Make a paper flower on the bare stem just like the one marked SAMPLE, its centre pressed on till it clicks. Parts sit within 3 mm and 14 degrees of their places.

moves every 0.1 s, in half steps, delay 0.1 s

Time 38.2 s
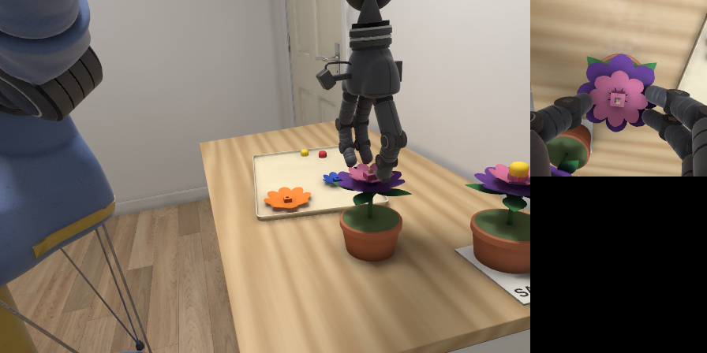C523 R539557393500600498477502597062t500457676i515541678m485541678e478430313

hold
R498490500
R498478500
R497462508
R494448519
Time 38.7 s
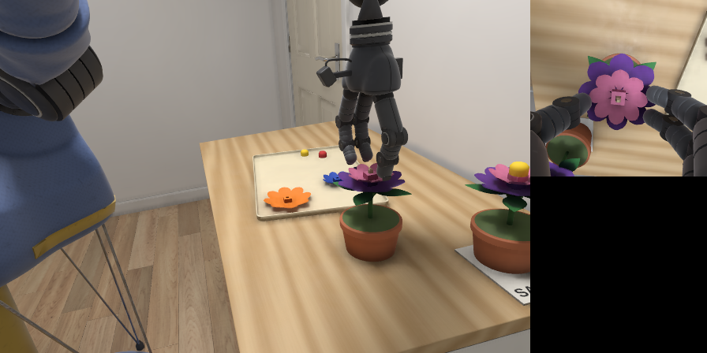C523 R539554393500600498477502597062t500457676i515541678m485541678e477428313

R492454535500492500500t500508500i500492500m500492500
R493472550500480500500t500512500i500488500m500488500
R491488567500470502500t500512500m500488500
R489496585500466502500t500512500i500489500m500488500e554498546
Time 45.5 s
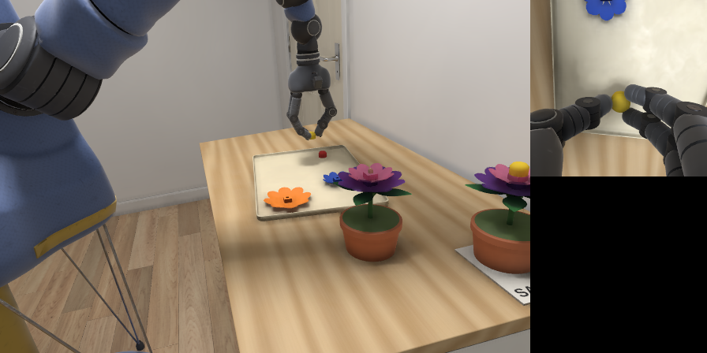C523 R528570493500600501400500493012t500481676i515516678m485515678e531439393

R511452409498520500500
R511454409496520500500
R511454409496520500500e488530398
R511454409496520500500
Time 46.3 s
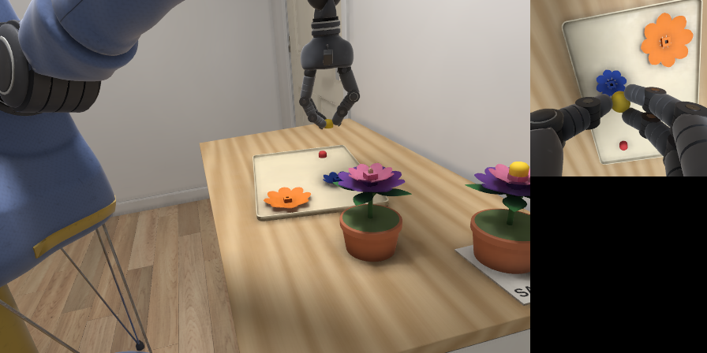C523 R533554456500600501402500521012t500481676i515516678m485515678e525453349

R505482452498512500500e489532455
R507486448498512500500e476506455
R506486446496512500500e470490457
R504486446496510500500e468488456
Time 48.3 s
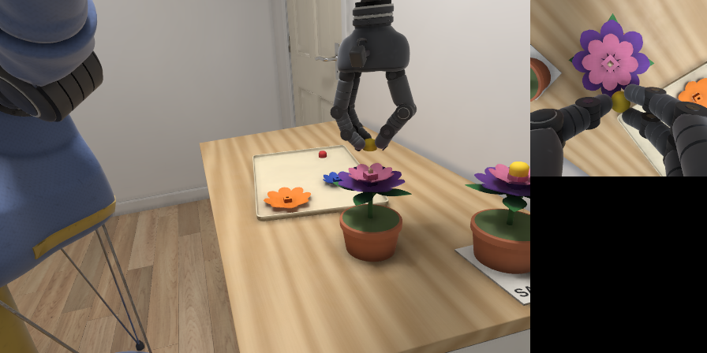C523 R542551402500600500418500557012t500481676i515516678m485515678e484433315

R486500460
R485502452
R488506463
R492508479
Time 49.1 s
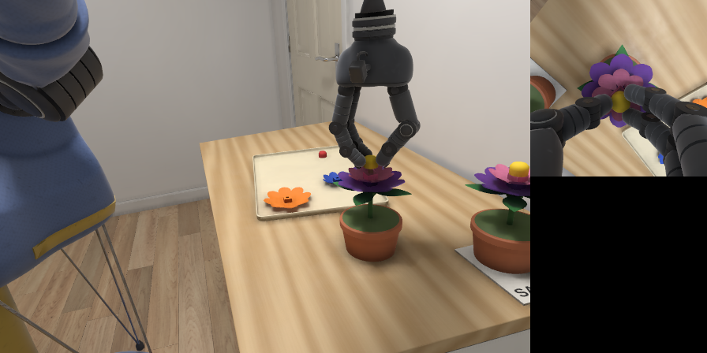C523 R540555393500600500418500557012t500481676i515516678m485515678e477434309

R496510500
R498508500
R498508500
R498506500
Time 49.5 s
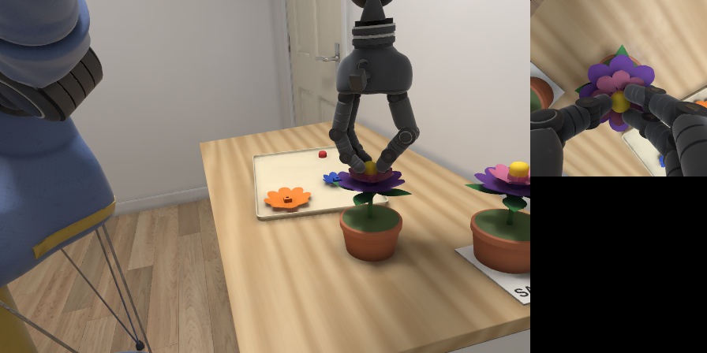C523 R540557393500600500418500557011t500481676i515516678m485515678e478435309

R496504502
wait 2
Rt500508497i500495498m500494498
Rt500506498i500496499m500495499
R496502500t500505498i500497499m500497499
R496498500t500504499i500498500
R496494500t500503499i500499500m500498499
R498492502
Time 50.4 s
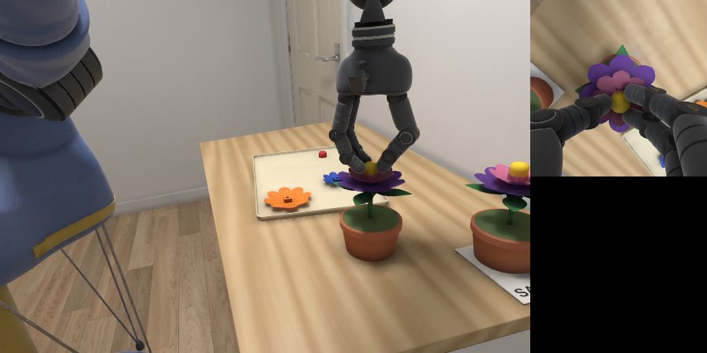C523 R540557393500600500418500557013t500480676i515516678m485516678e478435309

R498490502t500503499
R496490500t500502499i500499499m500498499
R496490500
Ri500498499m500499500
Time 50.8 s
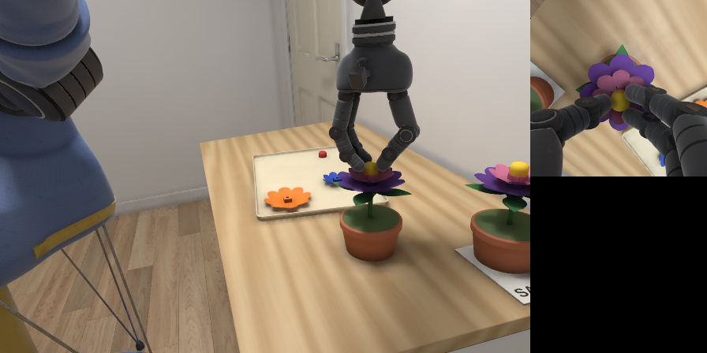C523 R540556393500600500418500557011t500481676i515516678m485515678e478434309

Ri500499500
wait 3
Rt500499501i500501500
Rt500497501i500504500m500504500
Rt500494501i500508500m500508500
Rt500494500i500508500m500508500
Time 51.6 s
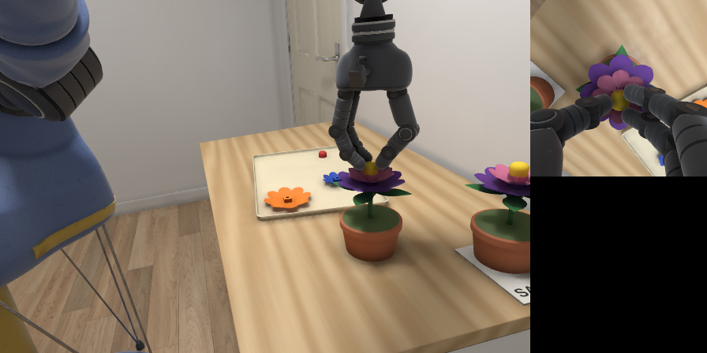C523 R540555393500600500418500557013t500480676i515516678m485516678e478434309

Rm500506500
Rt500498500
R498492502
R498480502
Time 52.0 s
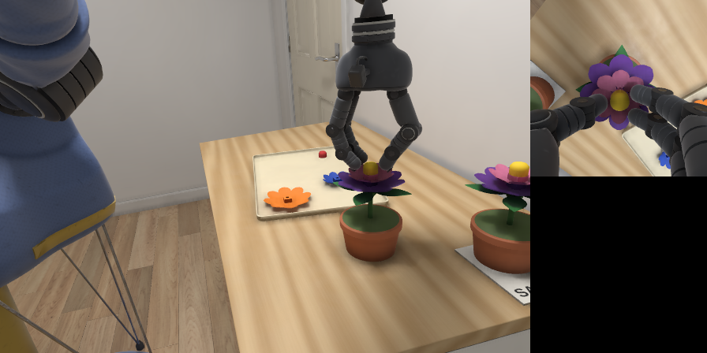C523 R540555393500600500418500557025t500475676i515523678m485523678e478434309

R496462500
R494442501
R480434502
R457436504
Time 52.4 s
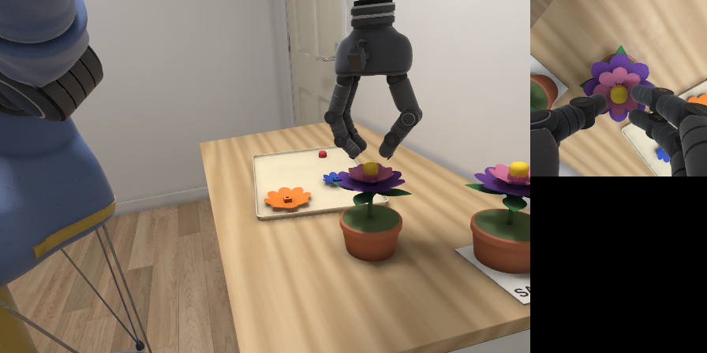C523 R539546393500600500418500557026t500475676i515523678m485523678e472429310

R441440508t500491500i500509500m500509500
R433446509t500483500i500517500m500517500
R439458508t500476500i500525500m500525500
R457472506t500480500i500521500m500521500
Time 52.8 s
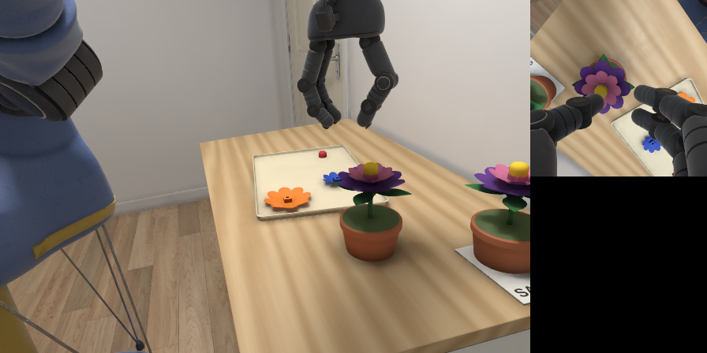C523 R526534394501600499418501557047t500464677i515534678m485534678e461424307

R476484503i500513500m500513500
hold
hold
hold
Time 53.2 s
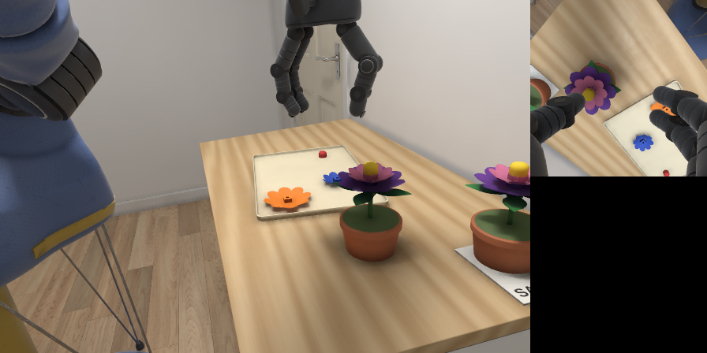C523 R522532394500600500418500557079t500448677i515550678m485550678e459424307

hold
hold
hold
hold
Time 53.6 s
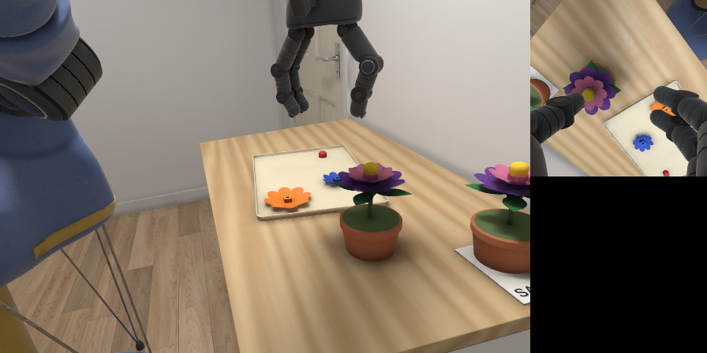C523 R522532395500600500418500557079t500448677i515550678m485550678e459424307

hold
hold
hold
hold
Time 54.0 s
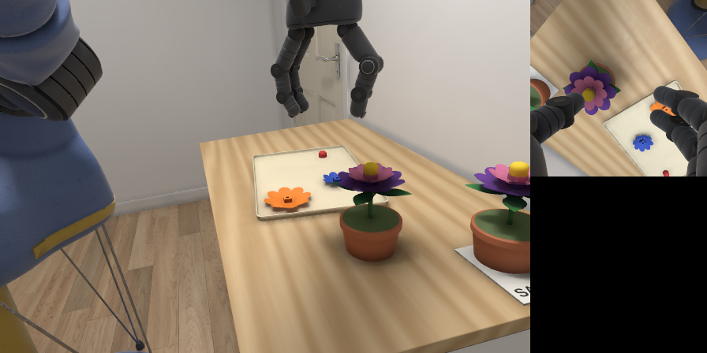C523 R522532395500600500418500557079t500448677i515550678m485550678e459424307

done
